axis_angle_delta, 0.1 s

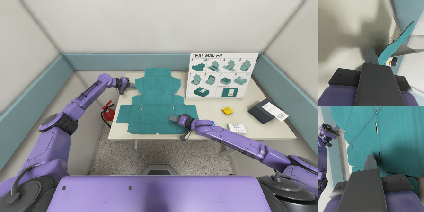R 440 -81 18, 54 65 -53, 4 -65 -76, 0. L 695 171 46, 36 -75 -56, 2 -59 81, 0. Base. Head 0 55. Camera 120 0 610, 57 0 -82, 0 -100 0

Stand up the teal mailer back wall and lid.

right position: -0.1 0.0 -1.3; rotation: -0.66 0.75 0.06 1.8
left position: -2.2 -0.3 4.4; rotation: -0.21 0.58 -0.79 7.0
